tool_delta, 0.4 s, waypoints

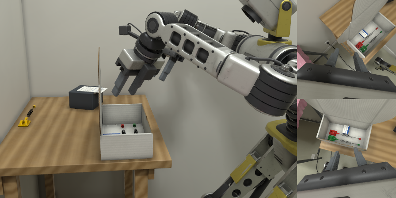R 36 272 1177, -46 86 -22, -54 -7 84, 45. L -60 248 893, -44 84 33, 73 12 67, 45. Base. Camera 485, 0 29 96, 100 -1 0

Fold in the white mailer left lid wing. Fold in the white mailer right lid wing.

R498554458512493469500 L490463527478499526500 B500500500
